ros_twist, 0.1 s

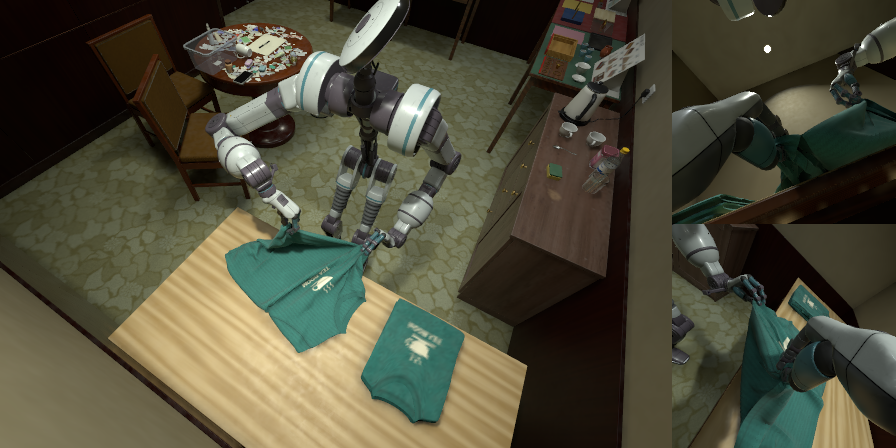R 458 -94 985, 11 -1 -99, 1 100 -1, 0, tips 15 58 150, 30 71 156, 5 76 157. L 323 203 842, 96 -27 -1, -1 1 -100, 0, tips 14 -52 151, 30 -66 154, 6 -69 156. Base. Camera 985 370 2012, -51 -24 -83, -49 87 5

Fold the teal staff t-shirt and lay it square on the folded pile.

right_twist: {linear: {x: 0.000, y: 0.000, z: 0.000}, angular: {x: 0.00, y: 0.00, z: 0.00}}
right_gripper: {position: 0.000}
right_thumb: {thumb_x: 0.000, thumb_y: 0.000, thumb_z: 0.000}
right_index: {index_x: 0.000, index_y: 0.000, index_z: 0.000}
right_middle: {middle_x: 0.000, middle_y: 0.000, middle_z: 0.000}
left_twist: {linear: {x: -0.026, y: 0.003, z: 0.004}, angular: {x: 0.00, y: 0.00, z: 0.00}}
left_gripper: {position: 0.000}
left_thumb: {thumb_x: 0.000, thumb_y: 0.000, thumb_z: 0.000}
left_index: {index_x: 0.000, index_y: 0.000, index_z: 0.000}
left_middle: {middle_x: 0.000, middle_y: 0.000, middle_z: 0.000}
cmd_vel: {linear: {x: 0.000, y: 0.000}, angular: {z: 0.00}}
